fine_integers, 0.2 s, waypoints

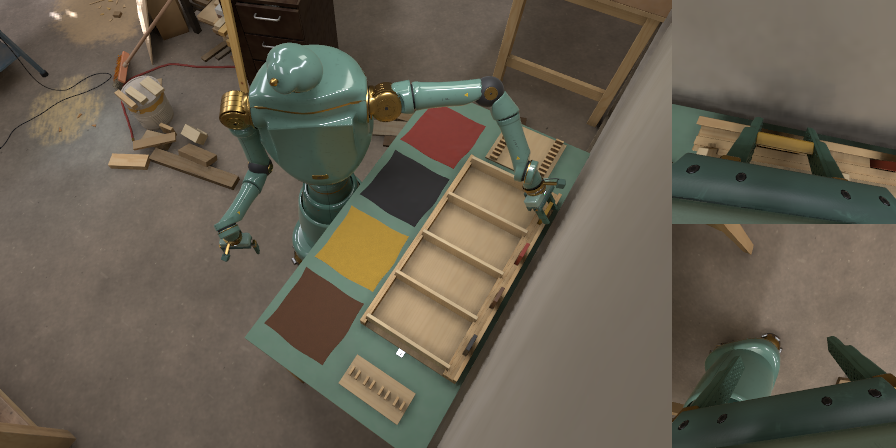R 342 -329 722, 0 0 -100, 0 -100 0, 110. L 306 794 882, 36 51 -78, 82 -57 1, 55. Base. Camera 1091 204 2396, -45 -9 -89, -1 100 -9
34162,-32922,72171,-31411,-6,9,11000,30640,79438,88229,-23940,-12643,-8442,5502,0,0,0

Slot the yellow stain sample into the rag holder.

34158,-32925,72173,-31414,-15,5,11000,30662,79456,88081,-23955,-12648,-8447,7802,-3,4,0
